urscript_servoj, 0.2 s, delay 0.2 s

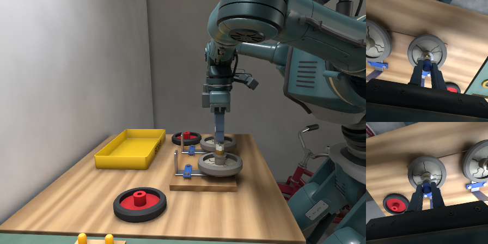R joints 105 34 -99 123 -80 83 -93, 346 -89 935, 0 0 -100, 1 100 0, 19. L joints 109 31 -105 122 -78 77 -93, 345 81 930, -1 -1 -100, 1 100 -1, 19. Torso joints 339. Base. Camera 369 771 1137, 10 -97 -24, -99 -10 -3
servoj([1.8294, 0.5896, -1.7360, 2.1380, -1.3975, 1.4446, -1.6161]) # right
rq_move(211) # right
servoj([1.9109, 0.5485, -1.8380, 2.1312, -1.3630, 1.3433, -1.6307]) # left
rq_move(211) # left
set_torso([0.339])
set_base([0.000, 0.000, 0.0000])

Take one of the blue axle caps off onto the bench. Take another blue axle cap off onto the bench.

servoj([1.9004, 0.7779, -1.7166, 2.1878, -1.3327, 1.5121, -1.7488]) # right
rq_move(254) # right
servoj([1.9563, 0.6336, -1.7943, 2.0662, -1.2909, 1.4313, -1.7717]) # left
rq_move(255) # left
set_base([0.000, 0.000, 0.0001])
